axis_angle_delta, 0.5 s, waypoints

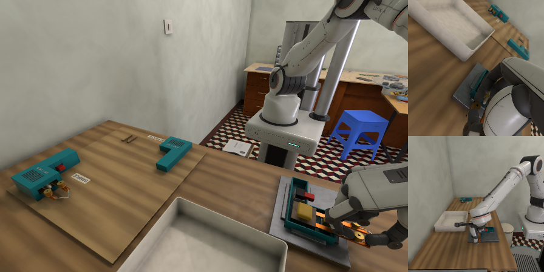R 548 304 43, 1 0 -100, 27 -96 0, 8, tips 26 45 155, 25 85 156, 9 63 98, -14 59 88, -31 57 79. Base. Camera 925 174 433, -71 -48 -51, -57 82 0

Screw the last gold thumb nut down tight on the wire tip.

position: 0.0 0.0 0.0; rotation: 0.07 -0.01 1.00 0.5; gripper: 0.0; thumb: -1.5 0.9 -0.1; index: 1.3 -0.8 -0.1; middle: 0.0 0.0 -0.1; ring: 0.0 0.0 -0.1; little: 0.1 0.0 0.0
base: 0.0 0.0 0.0
